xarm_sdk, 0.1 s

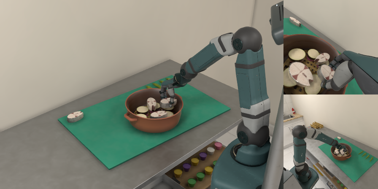R 503 -180 104, 4 7 -100, 86 -50 0, 38, tips 15 15 125, 21 69 126, 4 68 126. Base. Camera -178 1218 1080, 43 -74 -52, -86 -50 0
arm.set_servo_cartesian([502.5, -180.0, 104.4, -179.9, -4.3, 59.8])
arm.set_gripper_position(338)
arm.move_thumb(14.8, 15.3, 124.7)
arm.move_index(20.9, 68.7, 125.6)
arm.move_middle(4.0, 68.2, 125.9)
base.move(0.0, 0.0, 0.0)

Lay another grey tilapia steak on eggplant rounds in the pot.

arm.set_servo_cartesian([502.6, -180.0, 83.4, -180.0, -4.3, 59.7])
arm.set_gripper_position(209)
arm.move_thumb(15.2, 23.7, 124.0)
arm.move_index(20.5, 63.5, 124.4)
arm.move_middle(4.0, 65.8, 125.3)
base.move(-0.1, 0.0, 0.0)
